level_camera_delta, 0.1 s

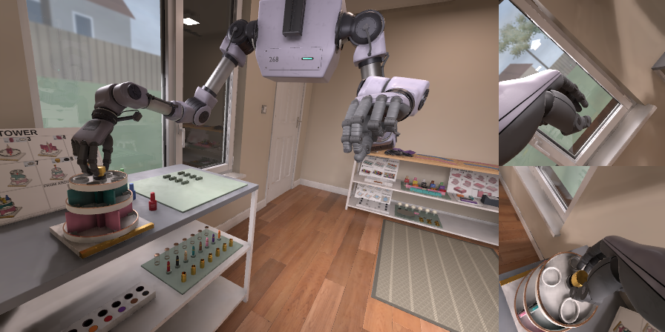R -409 197 630, -1 100 1, -3 1 -100, 35, tips 15 22 125, 23 72 125, 5 71 125, -11 40 66, -27 38 60. L 187 55 389, -33 82 -46, 69 54 48, 15, tips 15 -32 124, 22 -62 125, 5 -62 125, -11 -40 66, -27 -38 60. Base. Camera 390, 2 24 97, 100 -8 0

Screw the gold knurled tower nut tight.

R500499500499438498499t500501500i500500500m500499500r500500500l500500500 L500500500500500500501t500500499i500500500m500500500r500500500l500500500 B500500500
